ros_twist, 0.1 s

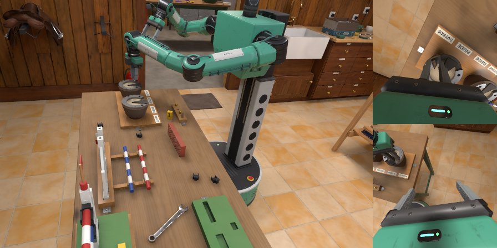R 456 -414 266, 56 12 -82, 20 -98 0, 110. L 627 -170 122, 0 0 -100, -19 98 0, 21. Base. Camera 1030 1105 698, -43 -72 -55, -88 46 9

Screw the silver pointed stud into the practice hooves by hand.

right_twist: {linear: {x: 0.000, y: 0.000, z: 0.000}, angular: {x: 0.00, y: 0.00, z: 0.00}}
right_gripper: {position: 0.110}
left_twist: {linear: {x: -0.002, y: 0.003, z: 0.001}, angular: {x: 0.01, y: 0.00, z: 2.08}}
left_gripper: {position: 0.021}
cmd_vel: {linear: {x: 0.000, y: 0.000}, angular: {z: 0.00}}
